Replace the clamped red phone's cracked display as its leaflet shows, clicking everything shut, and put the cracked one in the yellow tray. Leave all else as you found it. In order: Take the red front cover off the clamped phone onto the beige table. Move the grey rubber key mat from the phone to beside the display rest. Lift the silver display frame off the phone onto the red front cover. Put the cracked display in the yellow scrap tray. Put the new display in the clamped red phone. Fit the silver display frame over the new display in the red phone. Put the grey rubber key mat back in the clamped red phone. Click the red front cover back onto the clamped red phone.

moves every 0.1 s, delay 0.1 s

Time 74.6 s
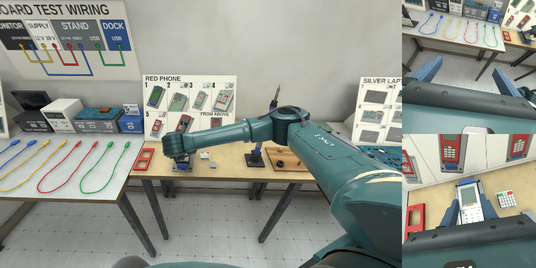C538 R485607369501570571600501497044e558554330 L364567246504550587600504493110e409590168 E478538

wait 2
R500502500
R500501500499500500515
hold
R500500500500500500500
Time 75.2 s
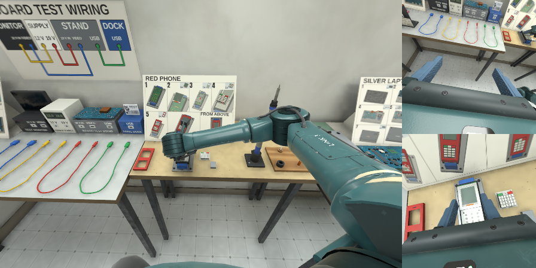C538 R485608369501571571600501497059e558554330 L364567246504550587600504493110e409590168 E478538

hold
hold
hold
R502493500
R505486500500500500491
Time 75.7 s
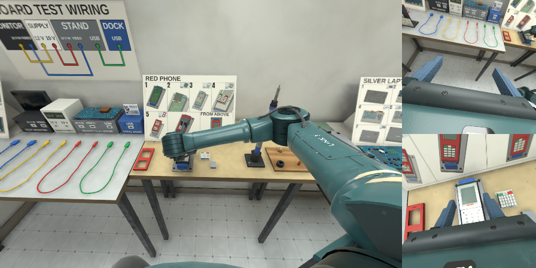C538 R485607368501571571600501497059e559553330 L364567246504550587600504493110e409590168 E478538

R515485501
R527490500
R537496500499500500500
R540502500
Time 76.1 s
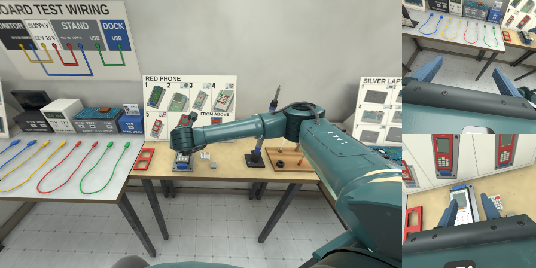C538 R496602369501571571600501497050e570551329 L364567246504550587600504493110e409590168 E478538

R534511499499500500500
R523518499
R512518500
R505514500
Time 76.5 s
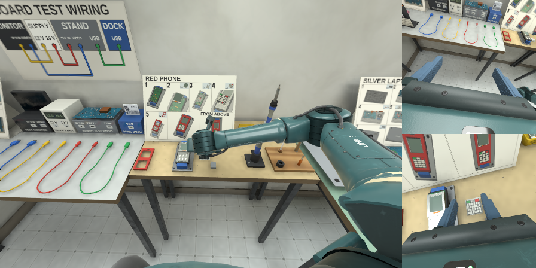C538 R507608368501571570600501498050e579553326 L364567246504550587600504493110e409590168 E478538

R501508500
R500503500
hold
hold
R500506500
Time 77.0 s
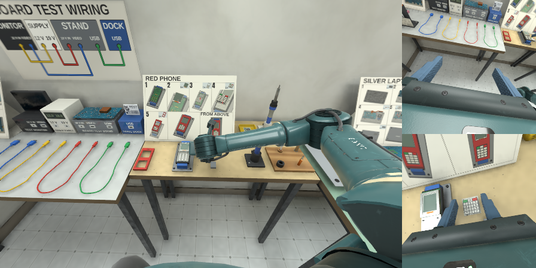C538 R507610368501571570600501497050e580554326 L364567246504550587600504493110e409590168 E478538

R500512500
R500513499e498503500
R500509500e497499501
R500504501500500500500e497499501
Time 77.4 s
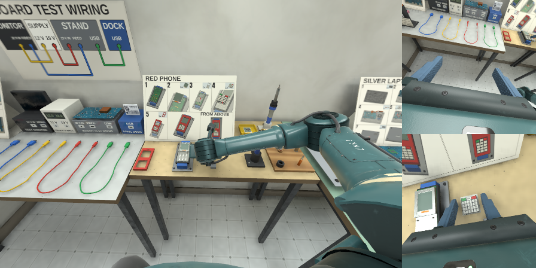C538 R507614368501572570600501497050e579555326 L364567246504550587600504493110e409590168 E478538

Re500501500
hold
R500500499500500500479
hold
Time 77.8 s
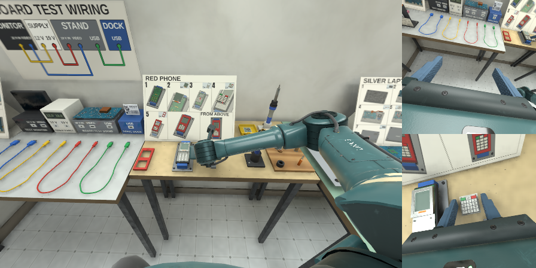C538 R507615368501572570600501497050e579555326 L364567246504550587600504493110e409590168 E478538

hold
hold
hold
hold
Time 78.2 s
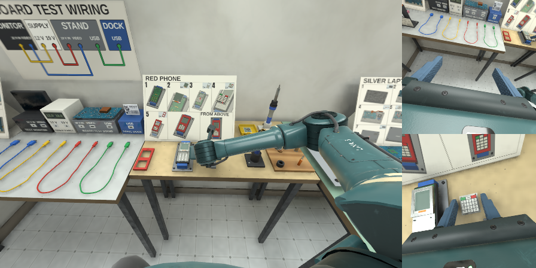C538 R507615368501572570600501497041e579555326 L364567246504550587600504493110e409590168 E478538

hold
hold
hold
R500500500500500500492
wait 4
R500491500
R499480500
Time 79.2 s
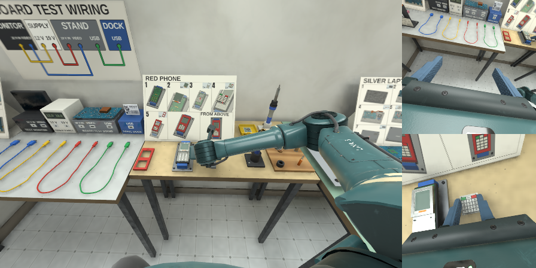C538 R507615368501572570600501497035e579555326 L364567246504550587600504493110e409590168 E478538

R495472499
R488470496
R476477491
R466488486
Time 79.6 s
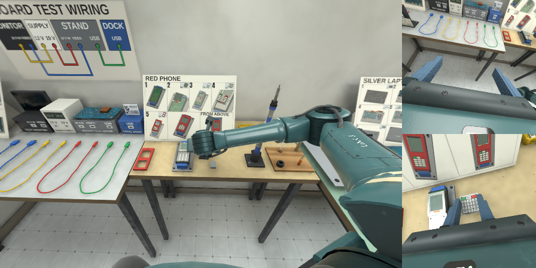C538 R503603367501571570600501497035e575551328 L364567246504550587600504493110e409590168 E478538

R462496485e462501508
R465500486e464500506
R473502489
R483505493
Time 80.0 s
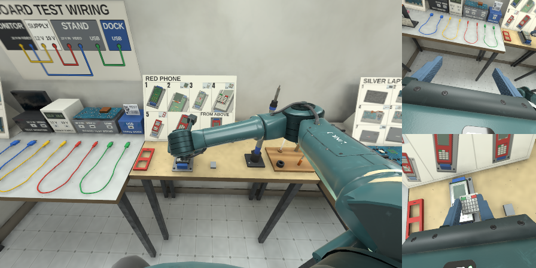C538 R490601361501572570600501497035e563551330 L364567246504550587600504493110e409590168 E478538

R492507497
R497508499
R500506500
hold
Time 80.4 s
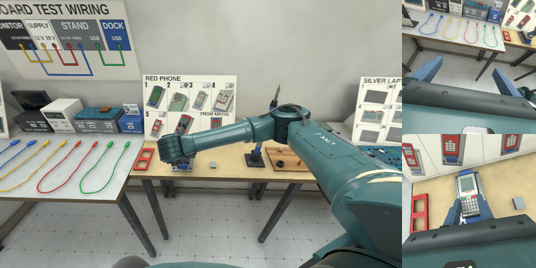C538 R485604359501571570600501497035e558553330 L364567246504550587600504493110e409590168 E478538

R500500500
hold
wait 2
R500502500
R500503500
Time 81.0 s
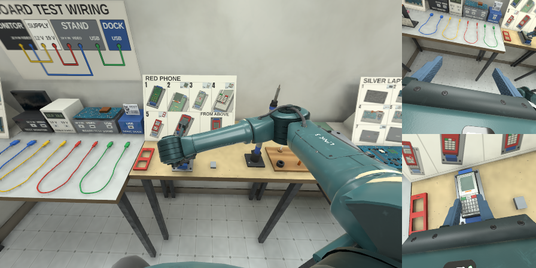C538 R485604359501572570600501497035e558553330 L364567246504550587600504493110e409590168 E478538

R500504500
R500504500
hold
hold
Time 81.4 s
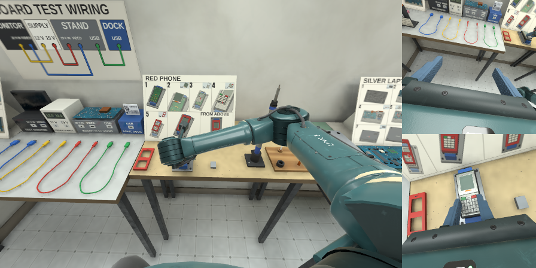C538 R485606359501572570600501497035e558554330 L364567246504550587600504493110e409590168 E478538

hold
R500500500500500500516
hold
hold
hold
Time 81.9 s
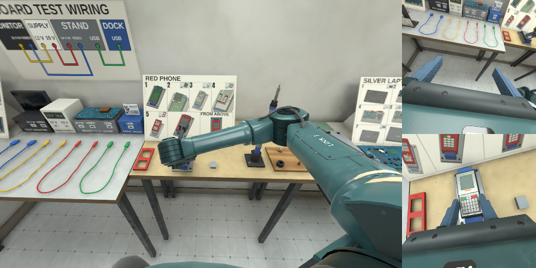C538 R485606359501572570600501497047e558554330 L364567246504550587600504493110e409590168 E478538

hold
hold
R499494500500500500517
R496488500
R485489502
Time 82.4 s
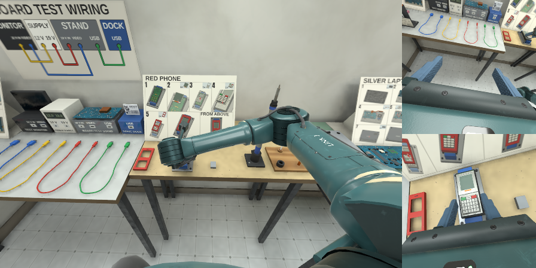C538 R485605360501571570600501497056e557553330 L364567246504550587600504493110e409590168 E478538

R474493503
R463497504
R456499505
R453500505
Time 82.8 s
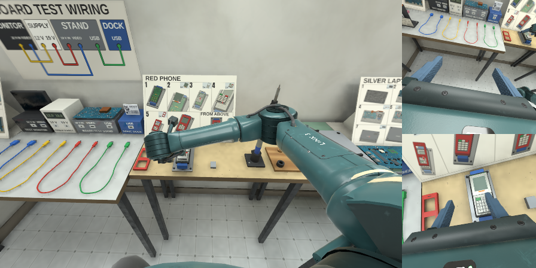C538 R475602361501572570600501497068e548553330 L364567246504550587600504493110e409590168 E478538

R454500505
R456501505501500500500
R458503504
R467511503
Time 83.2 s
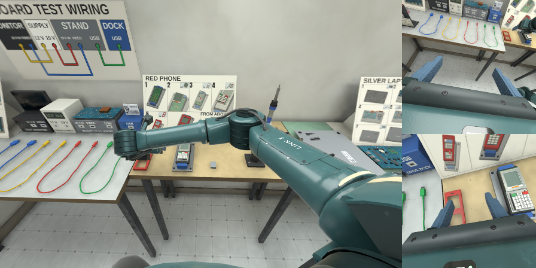C538 R455602363502571570600500497068e528554326 L364567246504550586600504493110e409590168 E478538

R477517502
R489518502
R496514501
R499508500
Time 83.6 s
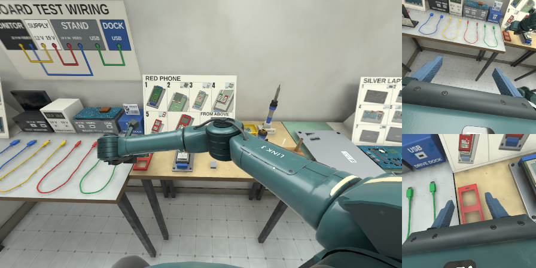C538 R444608364502571570600500497068e517556320 L364567246504550586600504493110e409590168 E478538

hold
hold
hold
R500506501
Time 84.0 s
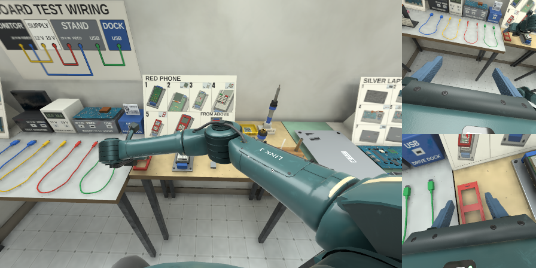C538 R444610364502571570600501497068e517558320 L364567246504550587600504493110e409590168 E478538

R500512500
R500513500
R500509500
R500505500
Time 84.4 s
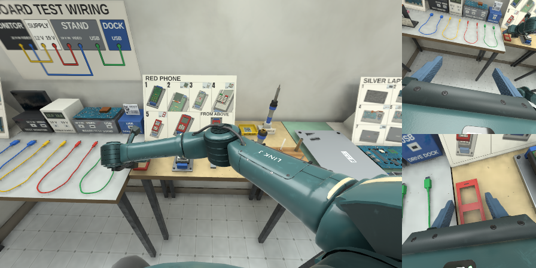C538 R444614364502571570600501497068e517559319 L364567246504550587600504493110e409590168 E478538

hold
hold
R500500500500499500476
hold
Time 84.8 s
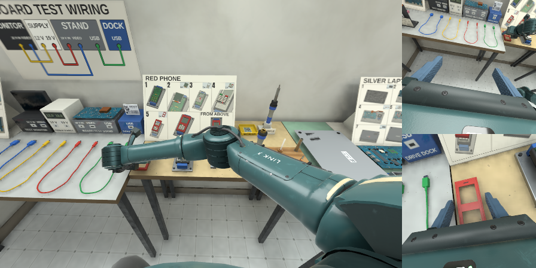C538 R444615364502571570600501497068e516560319 L364567246504550587600504493110e409590168 E478538

hold
hold
hold
hold
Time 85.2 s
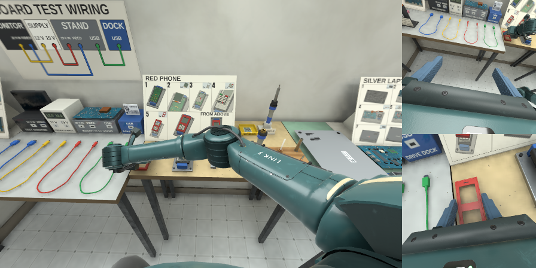C538 R444615364501571570600501498052e517560319 L364567246504550587600504493110e409590168 E478538

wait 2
R500490500
R500480500
R503470501
R509467501500501500500
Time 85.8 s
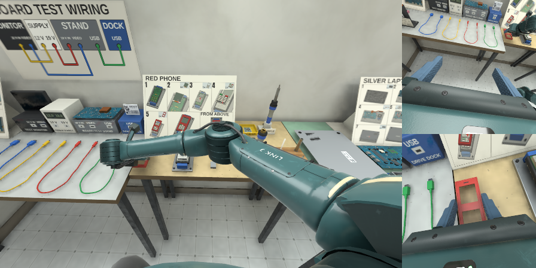C538 R444607364501571570600501498052e518556321 L364567246504550587600504493110e409590168 E478538

R522473502
R533484503
R542493504500500500500
R547499504e546496514
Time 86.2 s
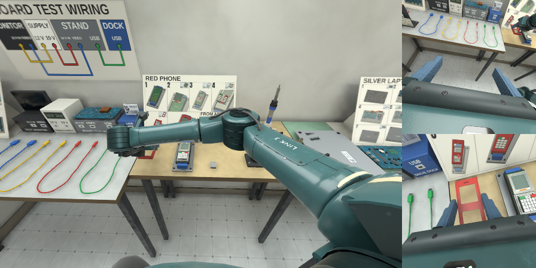C538 R457599365501571571600501498052e532552327 L364567246504550587600504493110e409590168 E478538

R549501504e546496511
R548501505e546496508
R545502504
R538503503
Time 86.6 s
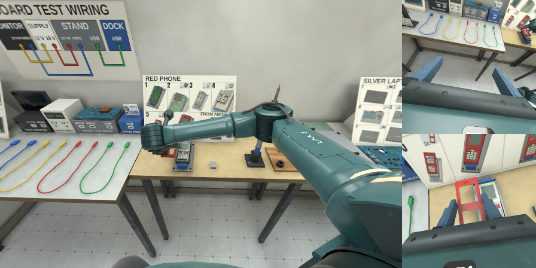C538 R477599367501571571600501498052e552551331 L364567246504550587600504493110e409590168 E478538

R526508502
R515512501
R506513501
R501511500
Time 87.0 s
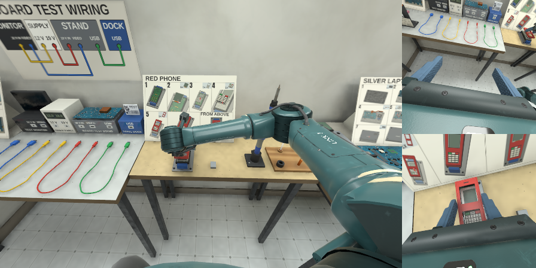C538 R485603368501571571600501497052e559552331 L364567246504550587600504493110e409590168 E478538

R500506500
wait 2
R500500500
hold
R500502500
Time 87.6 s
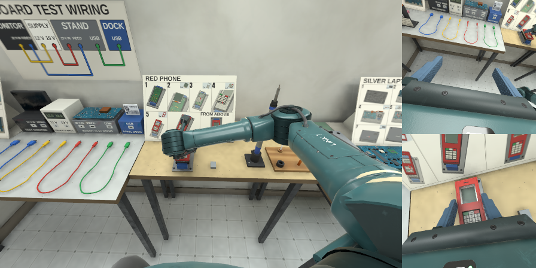C538 R485605368501571571600501497052e559553330 L364567246504550587600504493110e409590168 E478538

R499504500
R499505499
R500505499499499499500
R500507499
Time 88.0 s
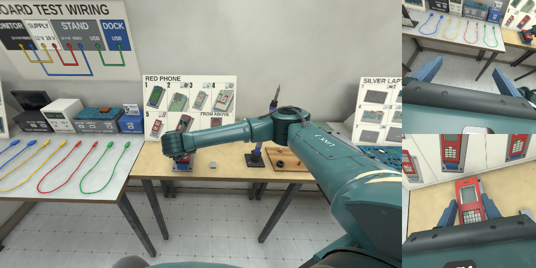C538 R485606368501571571600501497053e558554330 L364567246504550587600504493110e409590168 E478538

R500508500499500500500
hold
hold
R501504499500500500500
R501500499501500500500
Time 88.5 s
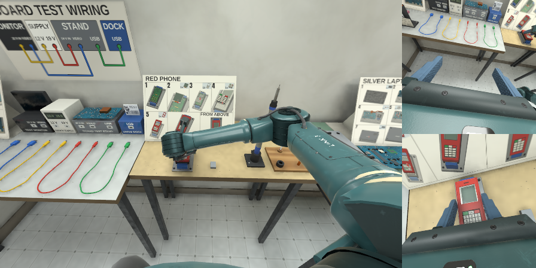C538 R485607368501571570600501498052e558554330 L364567246504550587600504493110e409590168 E478538

R501497499501500500500
R500495500502499500500
R500497500
R500502500
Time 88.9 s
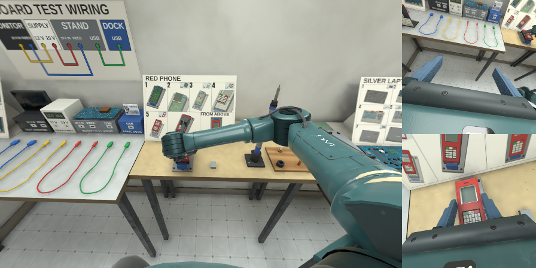C538 R485605367500569572600501498052e559554330 L364567246504550587600504493110e409590168 E478538

R500505500
R500505500
R500506500
R500506500499500500500
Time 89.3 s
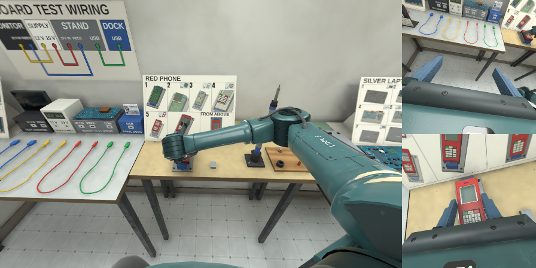C538 R485607367500569572600501498052e559555330 L364567246504550587600504493110e409590168 E478538

R500506500
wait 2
R500504500
R500501500499500500515
hold
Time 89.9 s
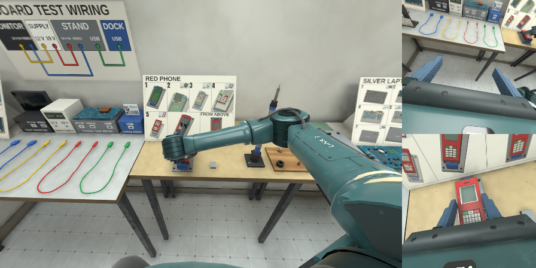C538 R485607368501569573600501498053e559555330 L364567246504550587600504493110e409590168 E478538

hold
hold
hold
hold
R500491500500500500522
